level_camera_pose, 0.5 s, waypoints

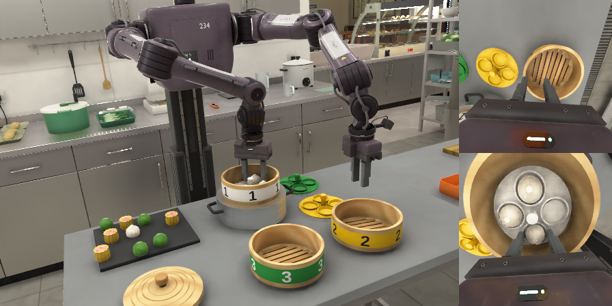R 41 480 1116, 0 100 0, -92 0 38, 48. L 324 441 956, 0 100 0, 30 0 -96, 33. Base. Camera 584, -3 33 94, 100 8 0
R510620529500600500408500538048 L581610489500600500530500404033 B500500500

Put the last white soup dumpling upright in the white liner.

R507607528500600500407500536048
